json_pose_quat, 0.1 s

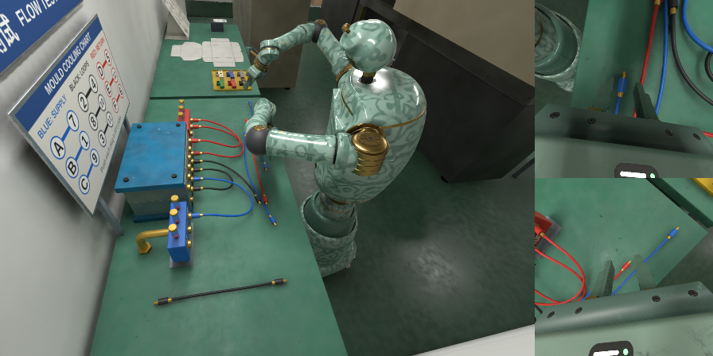R 528 -315 207, 45 -13 -88, -29 -96 0, 34. L 374 14 55, -17 44 -88, 94 34 -1, 34. Base. Camera 310 799 790, 4 -67 -74, -98 -15 9
{"right": {"position": [0.528, -0.315, 0.207], "rotation": [0.033, 0.960, -0.142, 0.238], "gripper": 0.034}, "left": {"position": [0.374, 0.014, 0.055], "rotation": [0.201, -0.558, -0.794, -0.137], "gripper": 0.034}, "base": [0.000, 0.000, 0.000]}

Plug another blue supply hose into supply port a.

{"right": {"position": [0.528, -0.314, 0.207]}, "left": {"position": [0.375, 0.011, 0.033], "rotation": [0.196, -0.555, -0.797, -0.133]}}
